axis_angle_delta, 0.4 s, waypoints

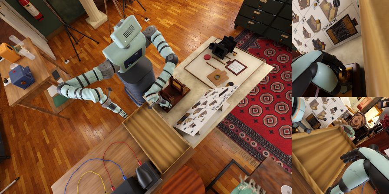R 458 -342 254, 0 0 -100, 99 17 0, 81, tips 13 -10 103, 18 89 104, 3 90 105. L 578 -65 40, 0 0 -100, -80 -60 0, 30, tips 13 -18 104, 20 -60 106, 5 -61 105. Base. Camera 872 -261 1037, -43 12 -89, 63 75 -20

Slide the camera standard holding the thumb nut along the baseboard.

right position: 0.0 0.0 0.0
left position: 0.0 0.0 0.0; rotation: 0.31 -0.14 -0.94 0.1; gripper: 0.4; thumb: 0.1 -2.2 -0.4; index: -0.1 1.4 -0.3; middle: 0.0 1.4 -0.2
base: 0.0 0.0 0.0
